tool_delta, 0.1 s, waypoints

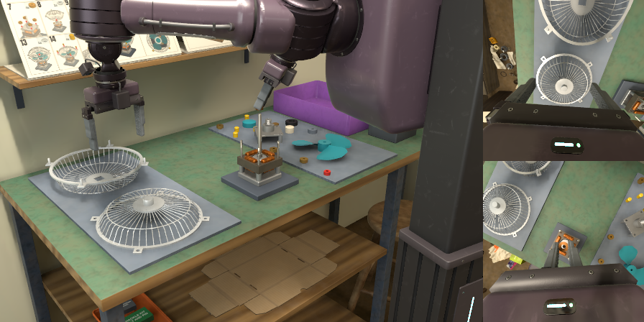R 44 362 1172, -40 90 13, 32 0 95, 18. L -284 393 1023, 0 100 0, 70 0 71, 110. Base. Camera 589, 0 41 91, 100 1 0

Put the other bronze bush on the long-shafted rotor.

R497500505500500500482 L500501500 B500500500
